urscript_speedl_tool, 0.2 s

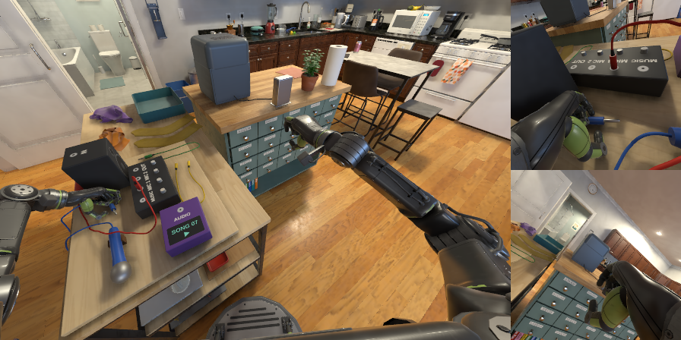R 112 337 487, -29 77 57, -35 -64 69, 16, tips 17 25 106, 17 69 108, 6 43 74, -10 40 66, -21 39 60. L -535 564 342, 35 93 -11, -30 0 -96, 18, tips 17 -24 106, 17 -70 107, 6 -44 74, -10 -40 66, -22 -39 59. Base. Camera 577, 0 72 70, 100 0 0

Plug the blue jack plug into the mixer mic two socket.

speedl(in_tool([-0.001, 0.001, 0.002, 0.00, 0.00, 0.00]), a=5) # right
rq_move(213) # right
set_thumb([0.000, 0.000, 0.000]) # right
set_index([0.000, 0.000, 0.000]) # right
set_middle([0.000, 0.000, 0.000]) # right
set_ring([0.000, 0.000, 0.000]) # right
set_little([0.000, 0.000, 0.000]) # right
speedl(in_tool([-0.002, -0.006, 0.011, -0.09, 0.01, 0.24]), a=5) # left
rq_move(205) # left
set_thumb([0.000, 0.000, 0.000]) # left
set_index([0.000, 0.000, 0.000]) # left
set_middle([0.000, 0.000, 0.000]) # left
set_ring([0.000, 0.000, 0.000]) # left
set_little([0.000, 0.000, 0.000]) # left
set_base([0.000, 0.000, 0.00])
